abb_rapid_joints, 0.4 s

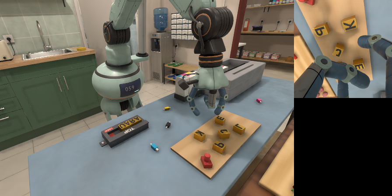R joints 4 41 82 0 44 -139, 593 -40 105, 10 -1 -100, -71 70 -8, 48, tips 0 29 102, 29 17 147, -29 17 147. Torso joints 282. Base. Camera 802 -419 371, -73 52 -45, 61 79 -7
MoveAbsJ [3.7,40.7,82.1,0.5,44.1,-139.3], vmax, fine, tool0;
g_MoveTo 48.2;
Set_thumb [0.0,28.6,102.1];
Set_index [29.4,16.7,146.6];
Set_middle [-29.3,16.9,146.7];
Set_torso [282.0];
Set_base [0.0,0.0,0.0];

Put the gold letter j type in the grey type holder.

MoveAbsJ [0.0,53.7,60.0,0.5,59.0,-145.9], vmax, fine, tool0;
Set_thumb [0.0,28.5,101.7];
Set_index [29.3,16.6,146.5];
Set_middle [-29.7,17.3,146.1];
Set_base [-0.1,0.1,0.0];
